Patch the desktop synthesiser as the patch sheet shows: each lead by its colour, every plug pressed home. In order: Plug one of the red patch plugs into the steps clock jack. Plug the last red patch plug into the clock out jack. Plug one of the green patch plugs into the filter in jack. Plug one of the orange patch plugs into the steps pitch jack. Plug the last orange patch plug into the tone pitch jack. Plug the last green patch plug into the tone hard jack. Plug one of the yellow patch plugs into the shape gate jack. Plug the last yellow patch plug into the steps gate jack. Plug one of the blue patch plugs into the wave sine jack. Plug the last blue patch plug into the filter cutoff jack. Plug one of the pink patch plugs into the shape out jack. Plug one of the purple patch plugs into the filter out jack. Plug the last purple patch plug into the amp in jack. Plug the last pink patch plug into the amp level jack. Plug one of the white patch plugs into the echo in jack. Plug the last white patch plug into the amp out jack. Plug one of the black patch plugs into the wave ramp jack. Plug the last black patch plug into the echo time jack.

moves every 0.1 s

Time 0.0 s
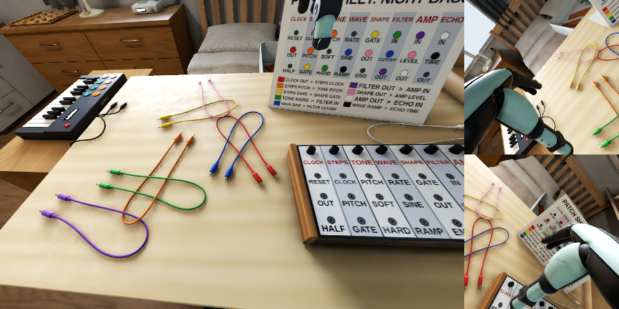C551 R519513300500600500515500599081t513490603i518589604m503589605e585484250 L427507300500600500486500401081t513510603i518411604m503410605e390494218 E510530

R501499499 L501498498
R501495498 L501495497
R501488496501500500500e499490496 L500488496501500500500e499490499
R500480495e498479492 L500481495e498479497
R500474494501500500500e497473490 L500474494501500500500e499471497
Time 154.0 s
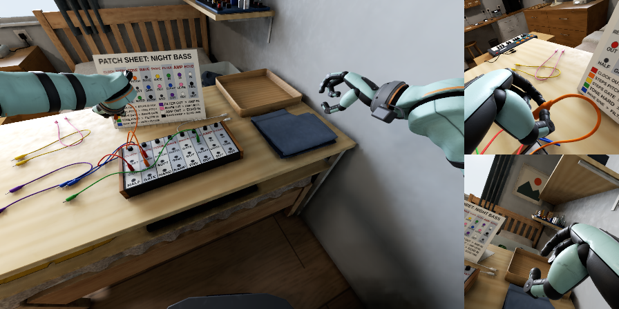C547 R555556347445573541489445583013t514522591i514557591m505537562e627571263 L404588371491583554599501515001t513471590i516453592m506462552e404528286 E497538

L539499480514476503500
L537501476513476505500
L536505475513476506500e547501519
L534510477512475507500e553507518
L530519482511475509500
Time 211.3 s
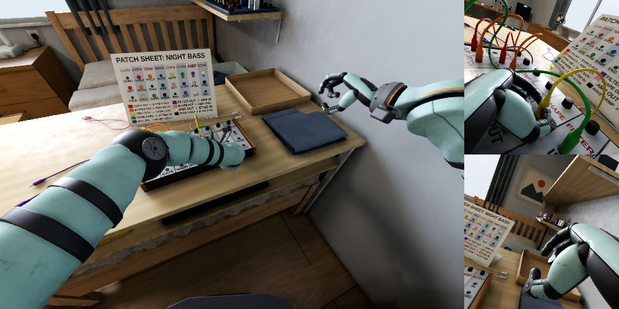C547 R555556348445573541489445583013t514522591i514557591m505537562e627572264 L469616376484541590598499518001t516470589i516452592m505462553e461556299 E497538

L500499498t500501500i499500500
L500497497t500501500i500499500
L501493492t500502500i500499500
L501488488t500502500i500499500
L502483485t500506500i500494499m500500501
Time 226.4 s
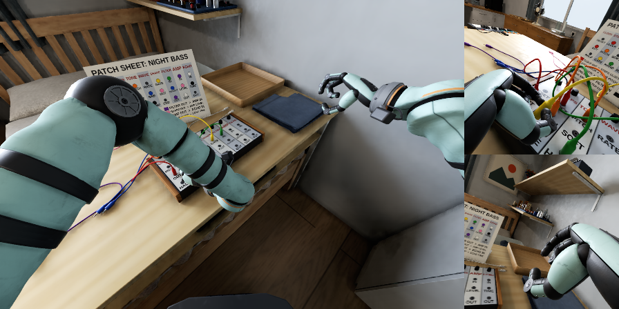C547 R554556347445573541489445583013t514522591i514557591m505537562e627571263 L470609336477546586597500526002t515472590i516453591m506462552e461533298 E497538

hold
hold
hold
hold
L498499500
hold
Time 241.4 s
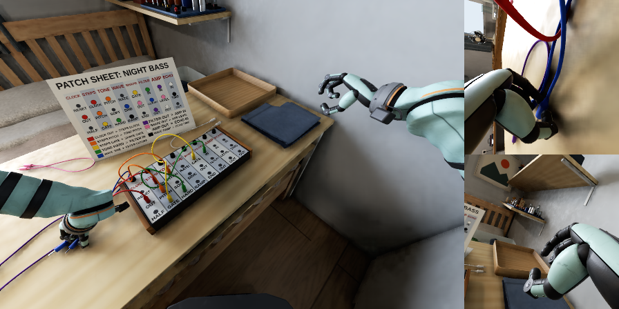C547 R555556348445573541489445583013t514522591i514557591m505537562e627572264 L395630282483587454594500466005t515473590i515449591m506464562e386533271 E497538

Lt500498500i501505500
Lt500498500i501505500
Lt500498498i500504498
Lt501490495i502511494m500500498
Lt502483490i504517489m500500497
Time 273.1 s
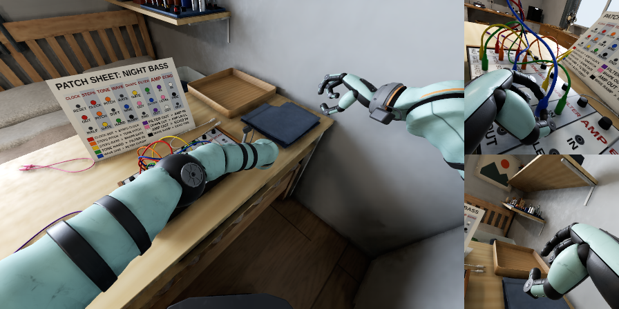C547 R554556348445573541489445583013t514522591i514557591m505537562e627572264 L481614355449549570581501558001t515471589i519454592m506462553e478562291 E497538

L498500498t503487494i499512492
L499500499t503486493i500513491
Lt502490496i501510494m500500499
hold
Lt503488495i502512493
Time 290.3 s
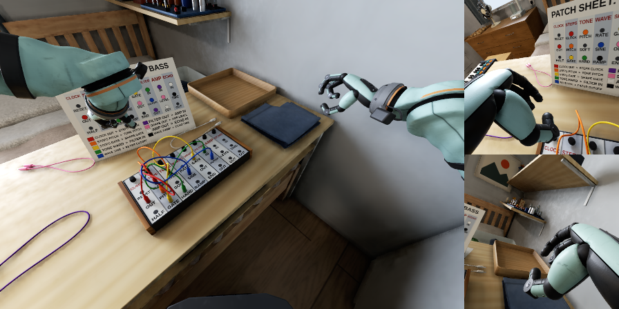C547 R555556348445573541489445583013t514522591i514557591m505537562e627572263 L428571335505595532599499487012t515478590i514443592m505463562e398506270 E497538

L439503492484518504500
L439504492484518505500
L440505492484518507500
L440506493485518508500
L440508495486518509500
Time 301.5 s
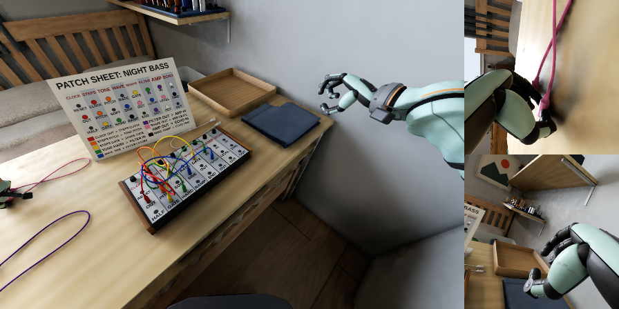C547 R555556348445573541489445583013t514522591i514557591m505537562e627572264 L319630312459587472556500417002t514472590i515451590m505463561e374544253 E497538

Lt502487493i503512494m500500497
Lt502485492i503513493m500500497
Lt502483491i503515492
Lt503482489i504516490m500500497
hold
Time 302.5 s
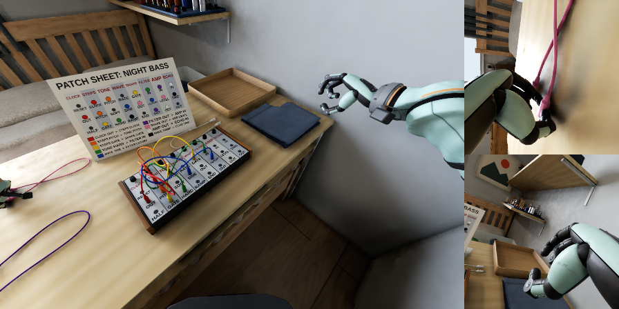C547 R555556348445573541489445583013t514522591i514557591m505537562e627572264 L319630312459587472557500418001t514471591i515452592m505463554e374544253 E497538

L502476504500492500500
L504463507500487500500t502485491i503514491m500499499
L506453510500481500500t502489494i502510494m500499499
L509449512499477501500
L514451513499475501500t502488493i502512493
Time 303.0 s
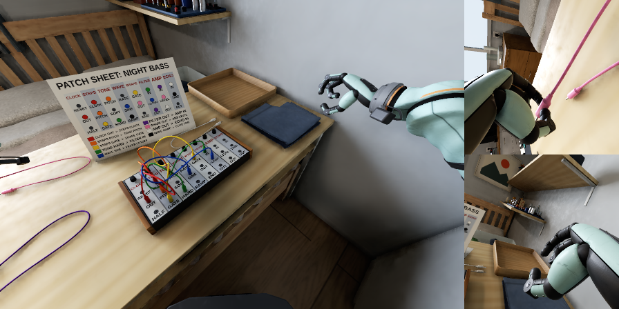C547 R555556348445573541489445583013t514522591i514557591m505537562e627572264 L322608317470587460581500441001t514471590i515452592m505462552e376536256 E497538

L521456515499473500500t503486492i503514491
L528460516499471500500t503484491i503515490
L535466516499469500500t503482489i502517488
L540471516500469501500i503517488
L543476516502469501500i504517488
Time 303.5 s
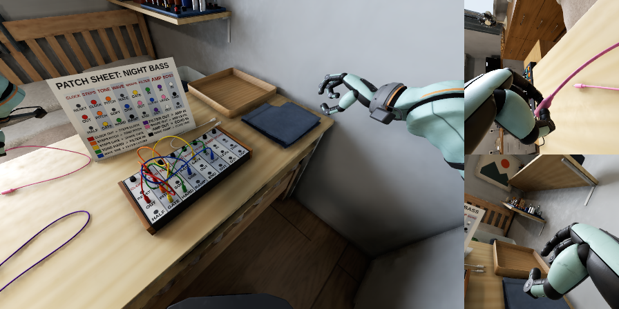C547 R555556348445573541489445583013t514522591i514557591m505537562e627572263 L341590326497587451600500493001t514470590i516453592m505461552e389532274 E497538

L545480515504469500500t504482489
L547482515508470501500
L548484513512471503500
L548486511514473505500
L548487510515475507500
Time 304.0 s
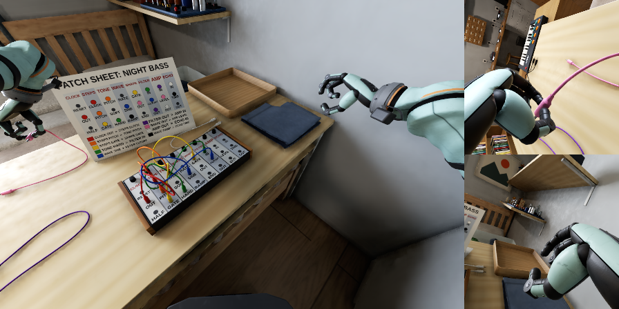C547 R555556347445573541489445583013t514522591i514557591m505537562e627572263 L367582336513596475589500546001t514470590i515453592m505461552e402530285 E497538

L550488509516478509500
L551489509517481511500
L551490509517488512500
L551491508517494513500
L551492508518497514500
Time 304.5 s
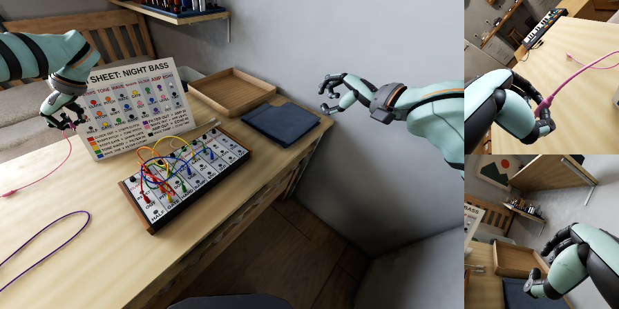C547 R555556347445573541489445583013t514522591i514557591m505537562e627572263 L394577343492599509575500566001t515470590i515453592m505461552e403520283 E497538

L552493508518499514500
L552494507518500514500e517499510
L552495506518500514500
L552497505517500514500
L552498505517500514500t503484491i504516489e543495516
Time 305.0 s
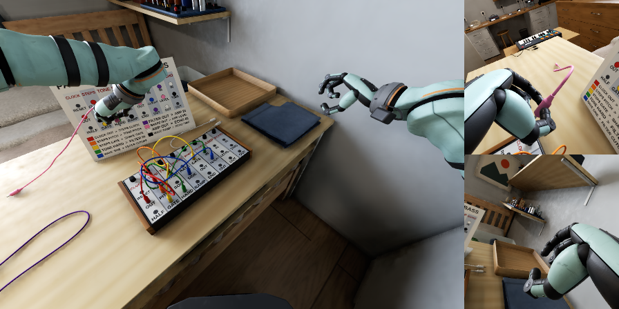C547 R555556347445573541489445583013t514522591i514557591m505537562e627572263 L422574349465584540575500566001t515470590i515453592m505461552e414517288 E497538

L551499504516500513500t502488494i503512492e549495515
L551499503515500513500t502492496i502508495e555498513
L551500501515500512500
L551502499514500511500
L550503496512500510500t501492497e558510503
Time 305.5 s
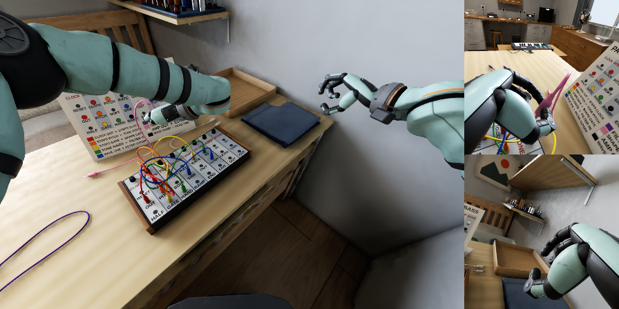C547 R555556347445573541489445583013t514522591i514557591m505537562e627572263 L451574351447559561575500566001t516471590i517452592m505461552e443517295 E497538

L549505493510500509500
L547508487508500506500
L544512481505501503500
L538517475503501502500
L531523472
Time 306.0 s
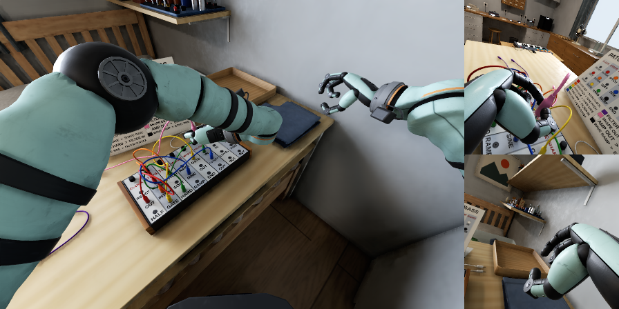C547 R554556347445573541489445583013t514522591i514557591m505537562e627571263 L475581342442546567575500566002t515471590i517452592m505461552e469523293 E497538

L523532475t502490495i501511493e517528501
L515540482499500499500t501491496i500510494
L504545492t501492496i501509495
L494545501t501490495i502510494
L486535509t501488494i503512493
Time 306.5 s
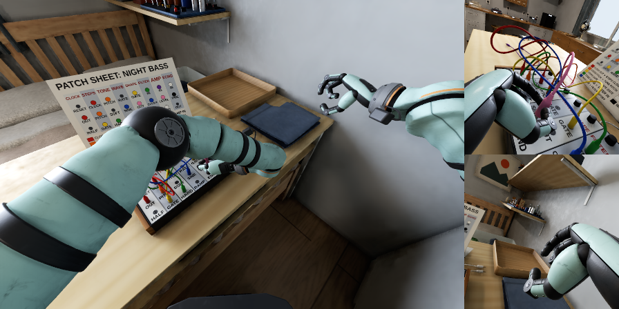C547 R554556348445573541489445583013t514522591i514557591m505537562e626572263 L479605338442547566575500566002t516471590i515452592m505461552e474542294 E497538

L483522514t501486493i503514491
L484511514t502484492i504515490
L487504511t502483490i504517488
L493501506t502483491i504516489
L497499501t502488494i503512492
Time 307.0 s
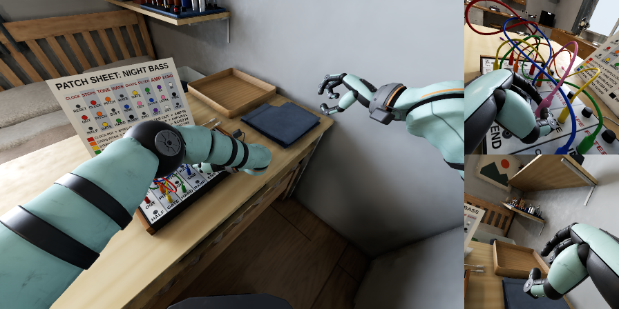C547 R554556347445573541489445583013t514522591i514557591m505537562e627572263 L473611344442548566575500566001t515470590i515452591m505461552e471549296 E497538

Lt501492497i502508495
hold
hold
Li501509495
L498498499
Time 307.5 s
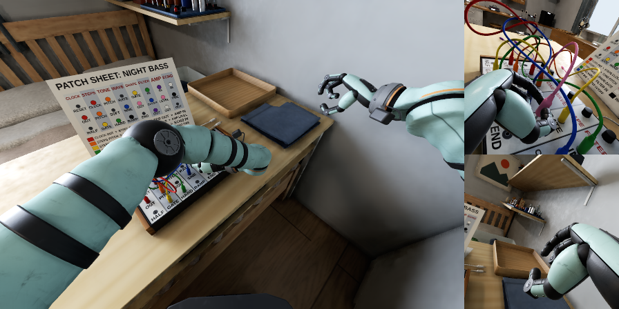C547 R554556348445573541489445583013t514522591i514557591m505537562e627572263 L473611344442548566575500566002t515471590i517452592m505461552e470549296 E497538

L497498499
hold
hold
hold
hold
hold
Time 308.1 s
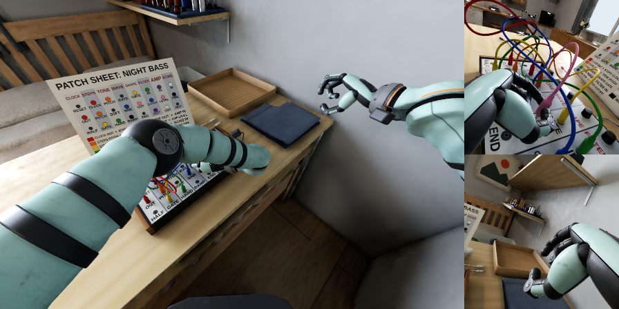C547 R554556348445573541489445583013t514522591i514557591m505537562e627572263 L473611344442548566575500566002t515471590i516452592m505461552e470548296 E497538

L499500501499500501500
L500501503497500503500
L500502504496500504500
L501503503495500503500
L501502502496500502500
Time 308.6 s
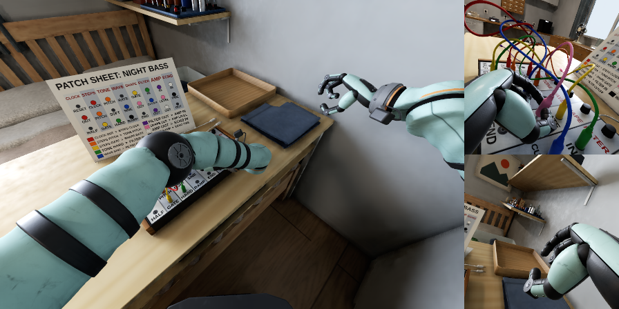C547 R554556348445573541489445583013t514522591i514557591m505537562e627572263 L473612346439549563575508566002t515471590i516452592m505461552e474553294 E497538

L500500502497500502500e504512497
hold
L498499499
hold
hold
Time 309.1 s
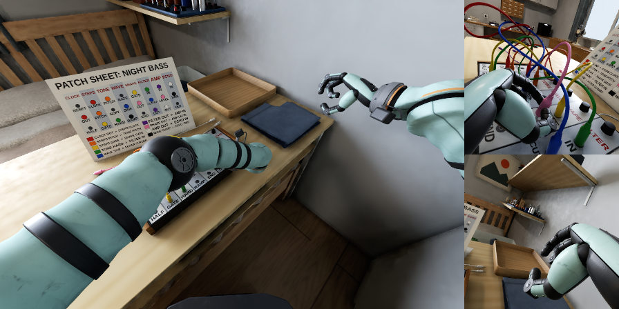C547 R554556347445573541489445583013t514522591i514557591m505537562e627572263 L473613347439549562575511566002t515471590i516452592m505461552e475555294 E497538

hold
hold
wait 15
L498499498
L497501497
L496501497
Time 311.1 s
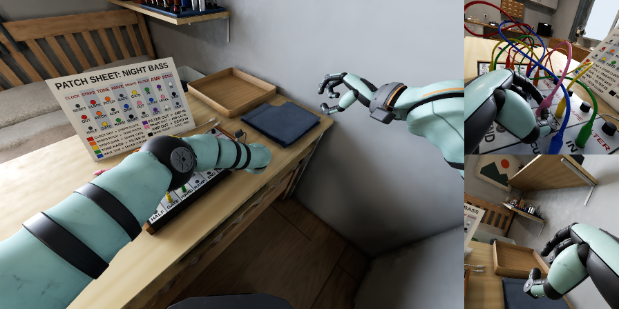C547 R554556347445573541489445583013t514522591i514557591m505537562e627572263 L473613347439549562575511566002t515471590i516452592m505461552e474555294 E497538

L496501498e496507501
L496501499e495508501
L496501498e497506501
L498500498e499505500
Le500505499
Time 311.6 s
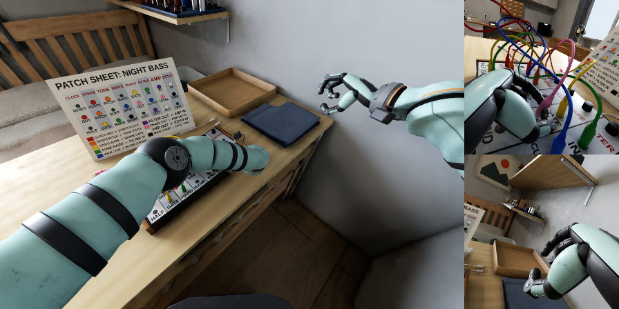C547 R554556347445573541489445583013t514522591i514557591m505537562e627572263 L472614346439549562575511566002t515471590i516452592m505461552e472557295 E497538

L500499498
L501499497
L501499496
L501499496
hold
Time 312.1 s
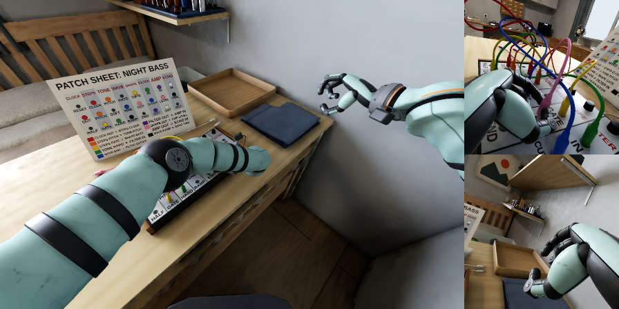C547 R554556348445573541489445583013t514522591i514557591m505537562e627572263 L473615346439549562575511566002t516471590i516452592m505461552e472557295 E497538

Lt502490495i501510494
Lt502488494i501512493m500501501
Lt502487493i502513492
Lt502485491i502515490
Lt502489494i501511493m500500499
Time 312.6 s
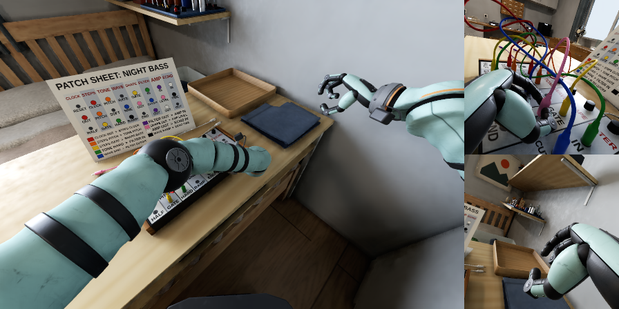C547 R554556348445573541489445583013t514522591i514557591m505537562e627572263 L473615346439549562575511566001t516471590i516452592m505462553e472557295 E497538

L499500498
L500502498t502487493i503513491
L500503498t502485492i504515490
L500503498t502484491i504517489m500500501
L500504499t501482489i504518487
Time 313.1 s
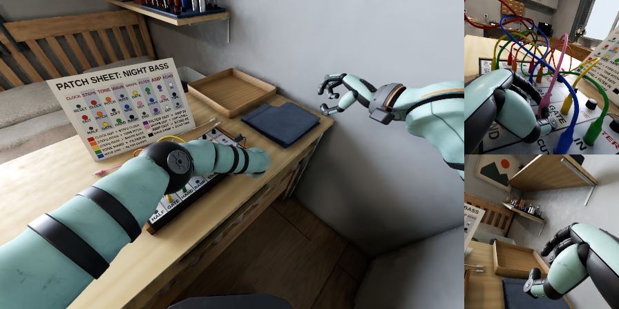C547 R554556348445573541489445583013t514522591i514557591m505537562e627572264 L473616345439549562575511566001t517470590i515452592m505462552e473558294 E497538

L500504499
L500505499
L500505499t501483490
L500505499
L500504499
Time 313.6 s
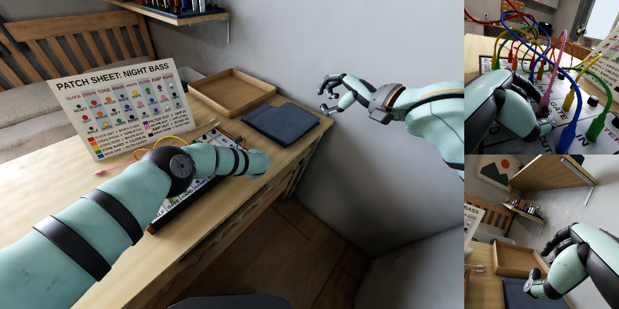C547 R554556348445573541489445583013t514522591i514557591m505537562e627572264 L473618346439549562575510566000t517470590i516451592m505462553e473561294 E497538

L500503499
hold
hold
L500501499t499488494i502514491
L500499499t500496499i501505498
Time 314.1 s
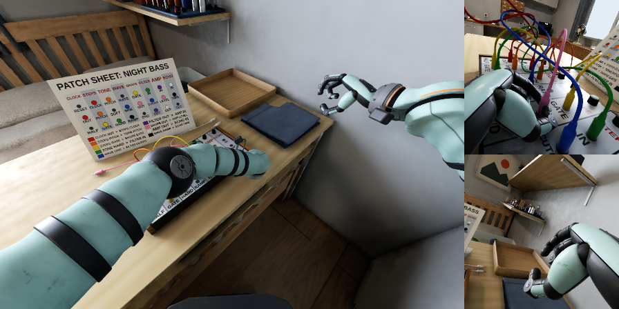C547 R554556348445573541489445583013t514522591i514557591m505537562e627572264 L473618346439549562575510566000t518470590i516451592m505462553e473561294 E497538

L500498498t500501500i500499500
L501496497t500502500
L503492495t500502500i499499500
L506487492t500503500i499499500
L508482489t499506500i499494499m500501502
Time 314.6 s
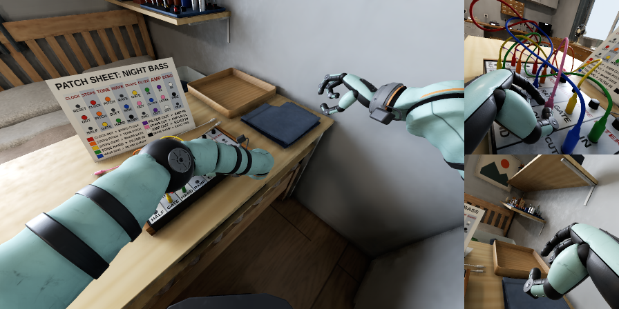C547 R554556347445573541489445583013t514522591i514557591m505537562e627572263 L475614343439550562575511565005t518473590i515449593m505462553e474557294 E497538

L509479487t498505500m500501505
L509476487t497504500
L507473487m500500505
L503465476499500500500m500500505
L496458465498502499500t499501501e492446498
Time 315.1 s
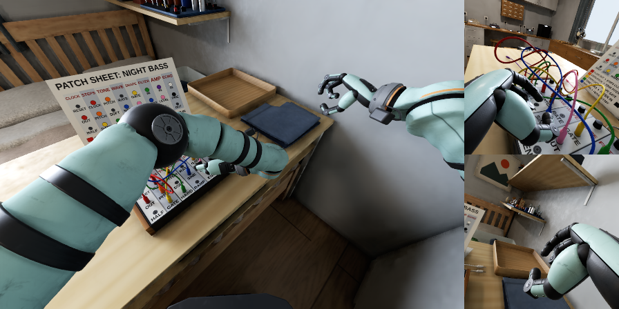C547 R554556347445573541489445583013t514522591i514557591m505537562e626572263 L480598333440550563576511564012t515477590i515443592m505463560e474540294 E497538

L484453465496504496500e480435495
Re499501501 L473451471493506494500m500500501e468435492
L462454482491508493500m500500501e454441490
L453460493489510493500e441452489
L447466504487511493500e433463486
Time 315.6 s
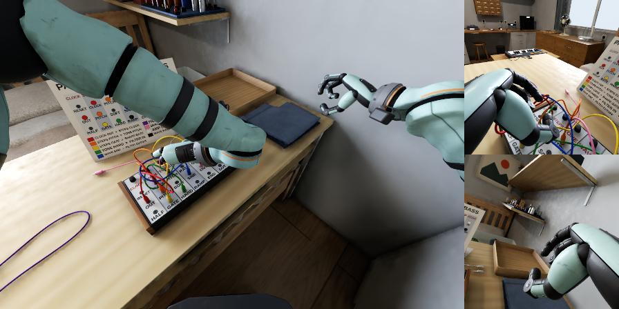C547 R554556348445573541489445583013t514522591i514557591m505537562e626572264 L462575323459566563587509548013t514478591i515443592m505463562e452507290 E497538

L443473510486512493500e429473481
L440481510485513493500e427482476
L438488508484514494500e426492472
L436494505483516495500e429501468
L436499503482516495500
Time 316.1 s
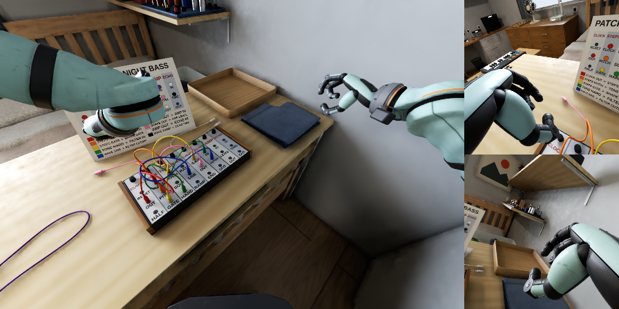C547 R555556348445573541489445583013t514522591i514557591m505537562e627572263 L430569327485587546598507519013t514478591i515443592m505463562e411499274 E497538

L436503502481517497500
L437506501481517498500
L438508500481517499500e459521469
L439510498481518501500e463527472
L439512495481518502500e469528475
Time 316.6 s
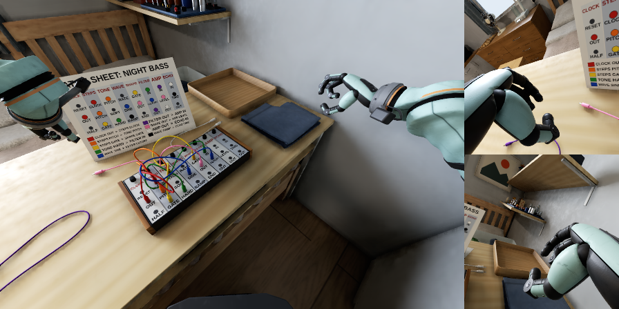C547 R555556348445573541489445583013t514522591i514557591m505537562e627572263 L397574325499599513599504483013t514478591i515443592m505463562e386508254 E497538

L439513492482517504500e476525479
L441514489483517505500e481522481
L442516487483517506500e486519484
L443517485484516507500e489516485
L445518483485515508500e490515485
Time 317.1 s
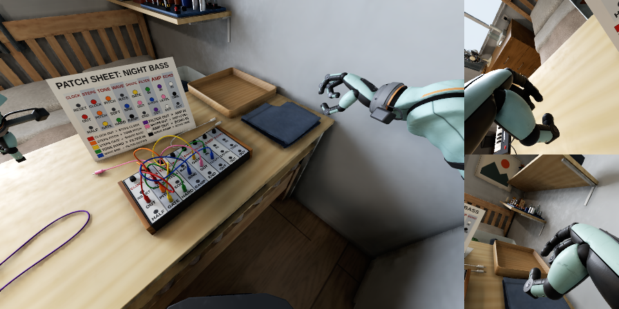C547 R555556348445573541489445583013t514522591i514557591m505537562e627572264 L365583317489598482588501452013t514478591i515443592m505463562e376519243 E497538

L446518481487515508500e491514485
L445519479488514508500
L446519477489512508500
L448519478491511508500
L455516481494508506500
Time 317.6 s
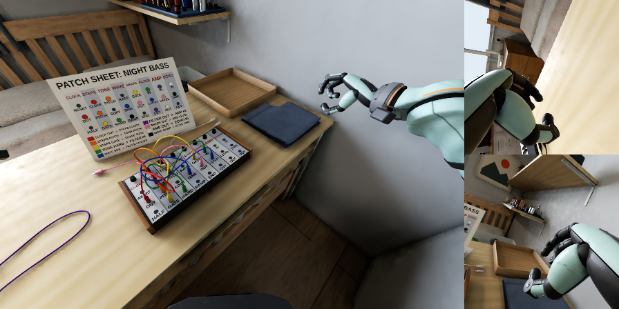C547 R555556348445573541489445583013t514522591i514557591m505537562e627572264 L336594305471590467574499433013t514478591i515443592m505463562e373526235 E497538

L462513483496505504500
L471509487498503503500
L481506490
L490502494
hold
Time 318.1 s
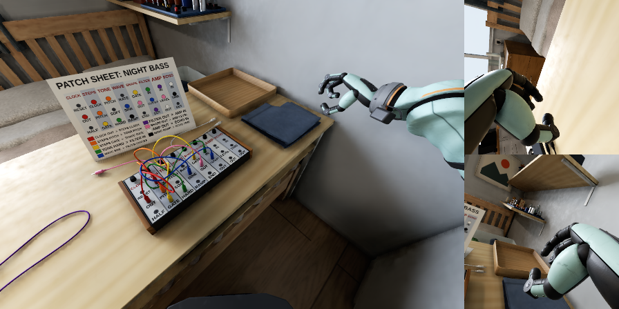C547 R555556348445573541489445583013t514522591i514557591m505537562e627572264 L324598300467588465572500430013t514478591i515443592m505463562e372528233 E497538

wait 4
L502498499
hold
hold
hold
B501497502
